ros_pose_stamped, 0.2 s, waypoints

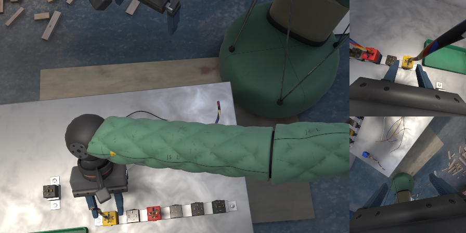R 589 -255 309, 0 0 -100, 0 -100 0, 110. L 942 -146 83, 49 38 -79, 62 -79 0, 44. Camera 893 4 961, -23 -15 -96, -53 85 -1
right_pose: {position: {x: 0.5890, y: -0.2552, z: 0.3086}, orientation: {x: -1.000, y: 0.000, z: 0.001, w: 0.000}}
right_gripper: {position: 0.1100}
left_pose: {position: {x: 0.9419, y: -0.1456, z: 0.0831}, orientation: {x: -0.893, y: -0.308, z: -0.309, w: 0.107}}
left_gripper: {position: 0.0445}

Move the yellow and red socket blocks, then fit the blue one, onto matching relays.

right_pose: {position: {x: 0.5889, y: -0.2552, z: 0.3087}, orientation: {x: -1.000, y: 0.000, z: 0.001, w: 0.000}}
left_pose: {position: {x: 0.9505, y: -0.1384, z: 0.0696}, orientation: {x: -0.893, y: -0.308, z: -0.310, w: 0.107}}
